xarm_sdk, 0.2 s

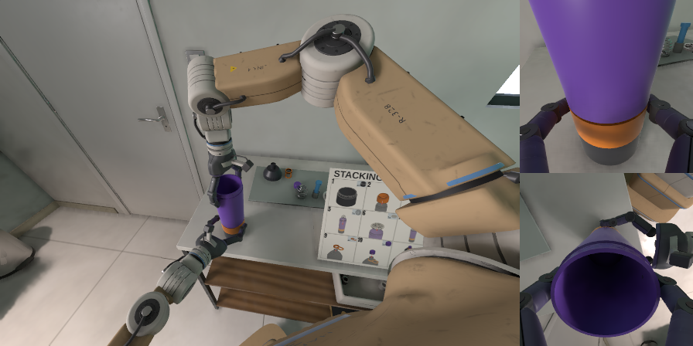R 451 -163 206, 0 0 -100, -47 88 0, 83, tips 0 -51 146, 0 49 147. L 451 -160 62, 52 -82 -24, -84 -54 0, 74, tips 0 47 146, 0 -43 147. Base. Head -33 39. Camera 93 -47 577, 65 -42 -63, -54 -84 0
right.set_servo_cartesian([450.6, -163.2, 206.1, -179.9, -0.2, -152.1])
right.set_gripper_position(559)
right.move_thumb(0.0, -51.0, 146.1)
right.move_index(0.0, 48.5, 146.9)
left.set_servo_cartesian([450.7, -159.9, 62.3, 179.7, -76.0, -57.0])
left.set_gripper_position(496)
left.move_thumb(0.0, 47.4, 146.1)
left.move_index(0.0, -42.8, 146.8)
base.move(0.0, 0.0, 0.0)
head.move(-32.5, 38.9)

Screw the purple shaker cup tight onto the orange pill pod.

right.set_servo_cartesian([451.9, -162.4, 206.7, -180.0, -0.3, -178.6])
right.set_gripper_position(458)
right.move_thumb(0.0, -22.2, 143.2)
right.move_index(0.0, 6.9, 138.0)
left.set_servo_cartesian([450.6, -160.2, 62.1, 180.0, -76.0, -57.2])
left.set_gripper_position(398)
left.move_thumb(0.0, 20.3, 142.1)
left.move_index(0.0, -3.7, 136.8)
